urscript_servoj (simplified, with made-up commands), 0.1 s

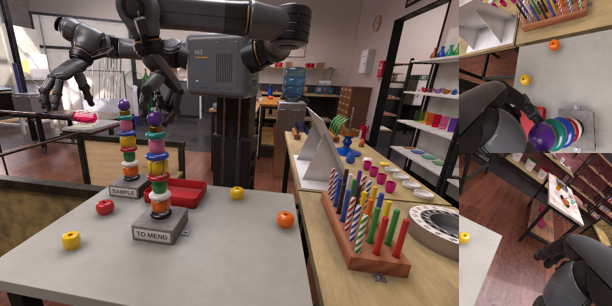R joints 49 87 -43 111 -109 63 -138, 552 -249 308, 0 0 -100, 100 0 0, 96, tips 17 -13 122, 29 106 123, 6 107 125, -18 107 121. L joints 84 48 -69 93 103 -103 -152, 578 99 308, 29 -28 -92, 77 -50 39, 20, tips 17 -21 123, 26 -71 125, 6 -44 75, -13 -40 67. Torso joints 792. Camera 1006 491 401, -86 -40 -31, -43 90 3
right: servoj([0.8565, 1.5192, -0.7439, 1.9433, -1.9030, 1.1010, -2.4095])
right: rq_move(0)
right: set_thumb([0.017, -0.013, 0.122])
right: set_index([0.029, 0.106, 0.123])
right: set_middle([0.006, 0.107, 0.125])
right: set_ring([-0.018, 0.107, 0.121])
left: servoj([1.4581, 0.8422, -1.2089, 1.6253, 1.8024, -1.7980, -2.6569])
left: rq_move(201)
left: set_thumb([0.017, -0.021, 0.123])
left: set_index([0.026, -0.071, 0.125])
left: set_middle([0.006, -0.044, 0.075])
left: set_ring([-0.013, -0.040, 0.067])
set_torso([0.792])

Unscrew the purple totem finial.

left: rq_move(248)
left: set_thumb([0.018, -0.040, 0.119])
left: set_index([0.024, -0.050, 0.119])
left: set_middle([0.006, -0.044, 0.072])
left: set_ring([-0.013, -0.040, 0.064])
